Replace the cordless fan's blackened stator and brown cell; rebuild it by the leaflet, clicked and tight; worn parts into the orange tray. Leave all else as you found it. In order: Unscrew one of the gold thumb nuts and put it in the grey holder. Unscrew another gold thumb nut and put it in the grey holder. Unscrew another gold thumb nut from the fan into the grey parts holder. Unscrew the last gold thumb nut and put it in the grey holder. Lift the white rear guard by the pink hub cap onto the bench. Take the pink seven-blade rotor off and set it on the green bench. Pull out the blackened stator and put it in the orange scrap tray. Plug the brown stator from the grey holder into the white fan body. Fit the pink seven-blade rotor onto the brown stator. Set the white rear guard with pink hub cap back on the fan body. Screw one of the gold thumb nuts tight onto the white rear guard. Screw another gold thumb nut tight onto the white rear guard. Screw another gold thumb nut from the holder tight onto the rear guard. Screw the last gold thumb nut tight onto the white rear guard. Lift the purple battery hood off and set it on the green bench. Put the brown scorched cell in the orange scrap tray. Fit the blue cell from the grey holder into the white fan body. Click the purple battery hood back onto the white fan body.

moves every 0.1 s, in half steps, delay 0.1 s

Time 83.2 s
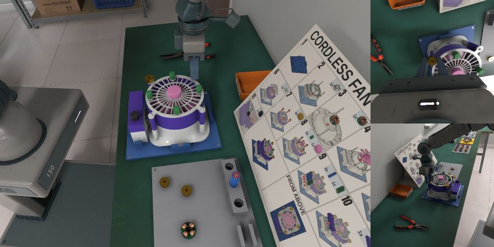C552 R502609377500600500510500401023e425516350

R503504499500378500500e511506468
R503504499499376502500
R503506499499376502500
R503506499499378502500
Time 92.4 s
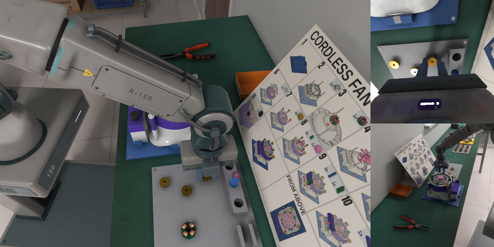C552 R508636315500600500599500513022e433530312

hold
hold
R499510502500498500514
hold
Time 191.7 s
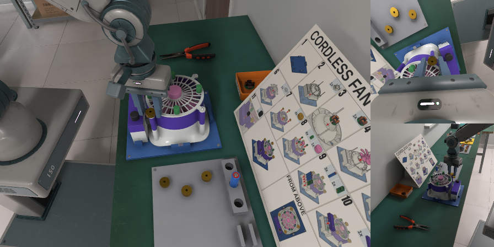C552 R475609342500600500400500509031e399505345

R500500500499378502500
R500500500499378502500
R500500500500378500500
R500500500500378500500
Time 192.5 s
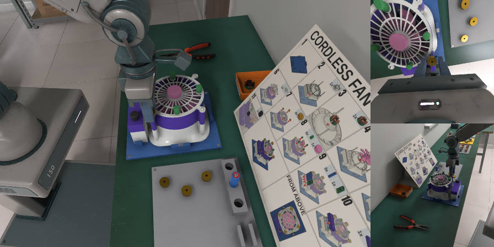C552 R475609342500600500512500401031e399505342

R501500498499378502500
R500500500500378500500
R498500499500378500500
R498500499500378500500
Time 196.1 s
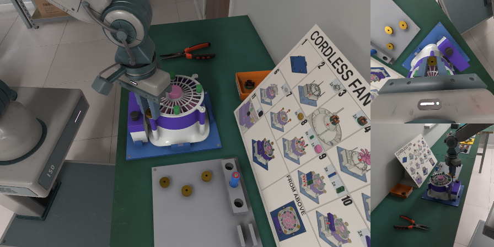C552 R475609342500600500423499563022e400505345

R500498500500608500500
R500498500501590498500
R500498500500554500500
R500498500500520500500
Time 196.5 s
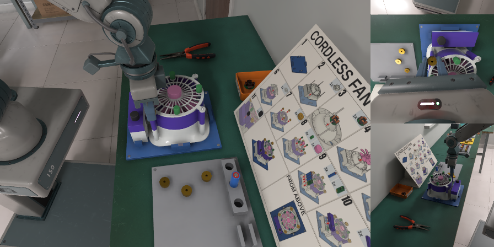C552 R475609342500600500484500599022e400505347

hold
hold
R500498500500450500510
R500498500500402500509
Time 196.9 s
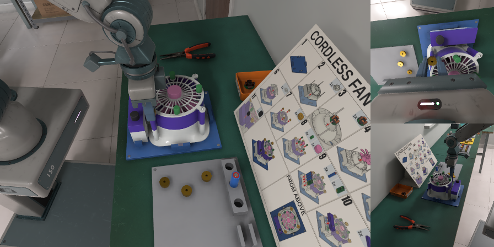C552 R475609342500600500484500599022e400505347

R500500500500380500500
R498500499500378500500
R498500499500378500500
R500500500500378500500
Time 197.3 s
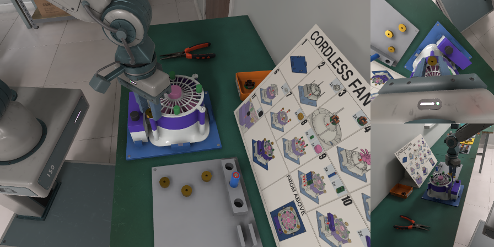C552 R475609342500600500414500552031e400505346

R501502498500378500500
R500500500500378500500
R500500500499378502500
R500500500499378502500
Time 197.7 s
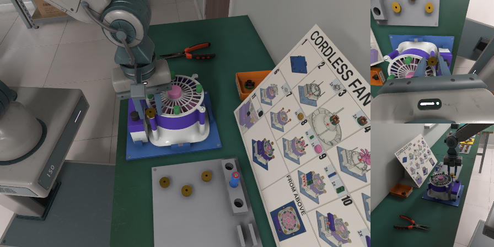C552 R475609342500600500406500465031e400505344

R500500500500378500500
R498500499500378500500
R500500500500378500500
R500500500500378500500
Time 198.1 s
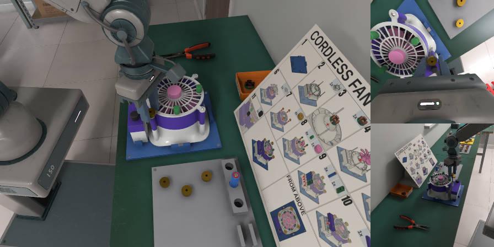C552 R475609342500600500468500405031e400505343

R500500500500378500500
R500500500499380502500
R501500498499380502500
R500500500500378500500
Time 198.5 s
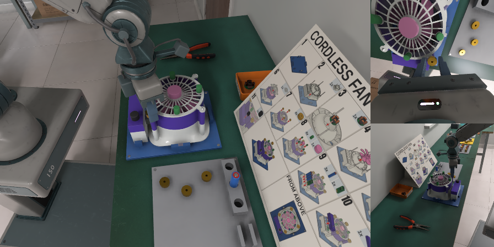C552 R475609342500600500554500416031e400505342

R500500500500378500500
R500500500500378500500
R500500500500378500500
R498500499500378500500
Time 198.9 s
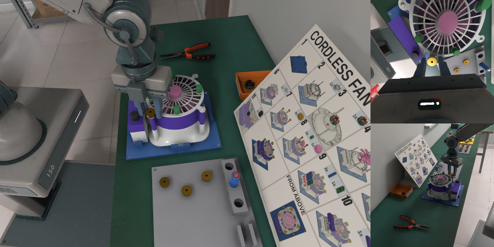C552 R475609342500600500599500489031e400505340

R500500500500378500500
R500500500500380500500e499502485
R500500500500392500500
R501500498500410500500
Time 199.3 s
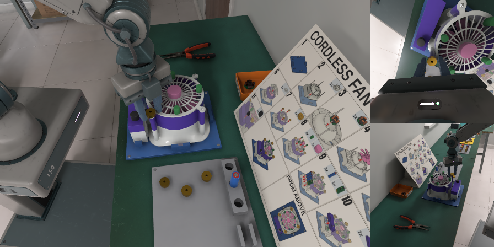C552 R475609342500600500572500570031e400505338

R500500500500446500500
R500500500500488500469
R500500500500546500500
R500500500500594500500
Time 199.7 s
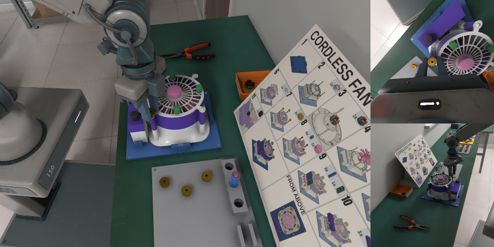C552 R475609342500600500550500586022e400505337

R500500500500618500500
R500500500500622500500
R500498500500622500500
R500498500501622498500
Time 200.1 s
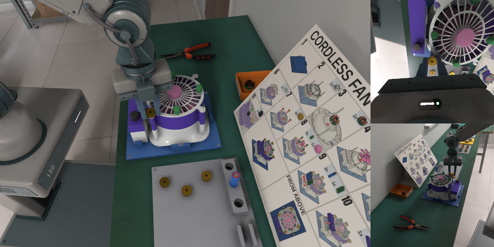C552 R475609342500600500598500520022e400505339

R500498500499622497500
R500498500500622500500
R500498500500622500500
R502498501501622498500
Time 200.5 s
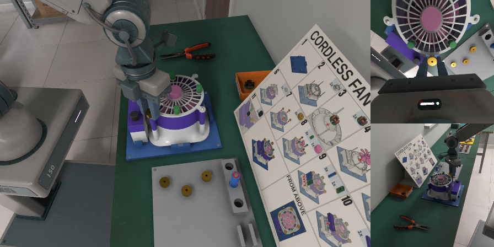C552 R475609342500600500577500436022e400505340

R502498501501622498500
R502498501501622498500
R502498501500622500500
R502498501500622500500
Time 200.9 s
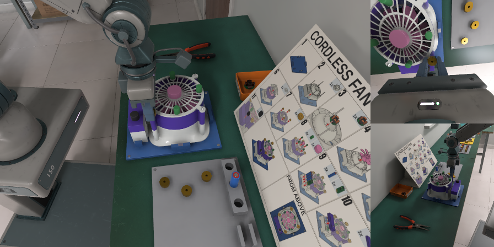C552 R475609342500600500498500400022e400505342

R503498499499622497500
R503498499499622497500
R501498498498622499500
R501498498500622500500
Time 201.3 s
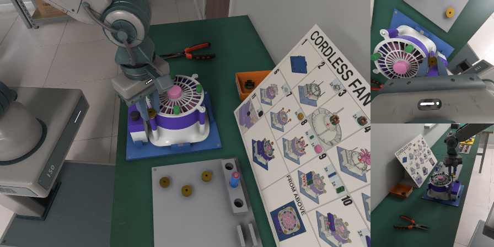C552 R475609342500600500421500439022e400505343

R501498498501622498500
R501498498501622498500
R500498500500624500500
R500498500500624500500
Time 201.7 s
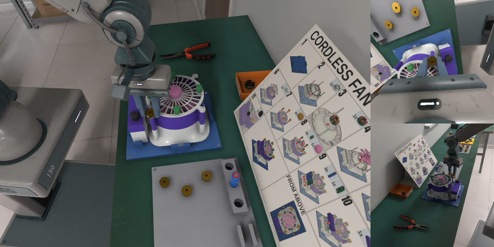C552 R475609342500600500403500523022e400505345

R500498500500624500500
R500498500500622500500
R500498500500612500500
R500498500500596500500
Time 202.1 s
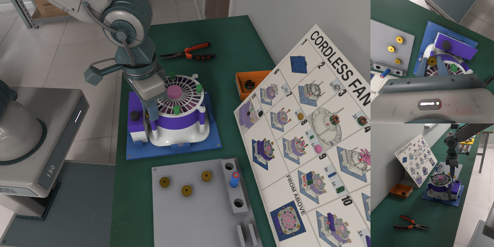C552 R475609342500600500454500589024e400505346

R500498500500558500500
R500498500498522499500
hold
hold
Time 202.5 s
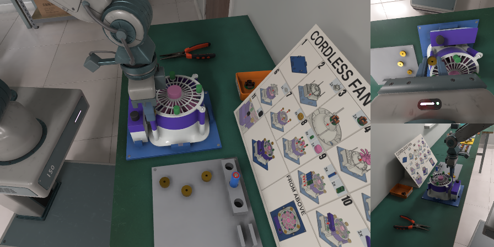C552 R475609342500600500488500599023e400505347

R500498500500500500510
hold
hold
hold
